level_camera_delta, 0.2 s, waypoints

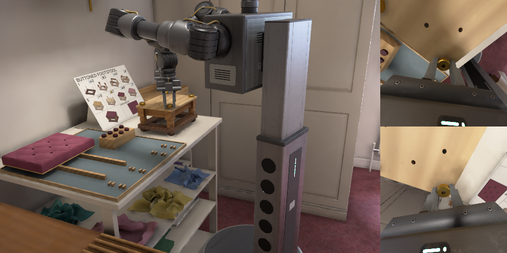R -145 427 1794, 0 100 0, -99 0 -14, 29. L -108 426 1524, 0 100 0, 100 0 9, 29. Base. Camera 575, -1 33 94, 100 3 0

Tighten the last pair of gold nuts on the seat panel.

R500500500500544500492 L501500500500545500492 B500500500
